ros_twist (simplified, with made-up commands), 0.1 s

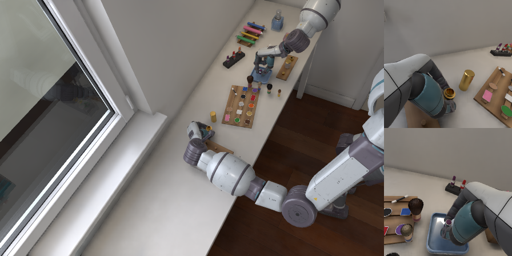R 607 -178 44, 13 31 -94, 96 -28 4, 3, tips 22 40 153, 24 71 154, 9 56 79. L 723 229 20, -26 -61 -75, -92 38 1, 10, tips 22 -36 153, 23 -78 155, 9 -55 79. Base. Camera 308 856 1275, 33 -41 -85, -89 -43 -14

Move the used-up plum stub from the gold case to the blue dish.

right_twist: {linear: {x: -0.002, y: 0.003, z: -0.003}, angular: {x: 0.00, y: 0.00, z: 0.00}}
right_gripper: {position: 0.000}
right_thumb: {thumb_x: 0.000, thumb_y: 0.000, thumb_z: 0.000}
right_index: {index_x: 0.000, index_y: 0.000, index_z: 0.000}
right_middle: {middle_x: 0.000, middle_y: 0.000, middle_z: 0.000}
left_twist: {linear: {x: 0.000, y: 0.000, z: 0.000}, angular: {x: 0.00, y: 0.00, z: 0.00}}
left_gripper: {position: 0.000}
left_thumb: {thumb_x: 0.000, thumb_y: 0.000, thumb_z: 0.000}
left_index: {index_x: 0.000, index_y: 0.000, index_z: 0.000}
left_middle: {middle_x: 0.000, middle_y: 0.000, middle_z: 0.000}
cmd_vel: {linear: {x: 0.000, y: 0.000}, angular: {z: 0.00}}
